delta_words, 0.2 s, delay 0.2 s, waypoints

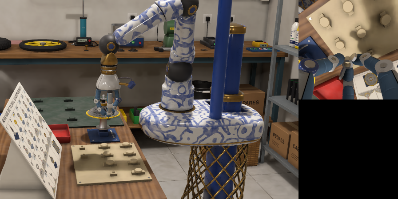R -132 532 1612, 0 100 -2, -73 -1 -68, 14, tips 0 -16 147, 12 7 147, -12 7 146. Base. Camera 689, 1 28 96, 100 -4 0

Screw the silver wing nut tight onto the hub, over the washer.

R left 10 up 23 away 50 cw 1 close 13t500506498i494494497m506496497 B500500500
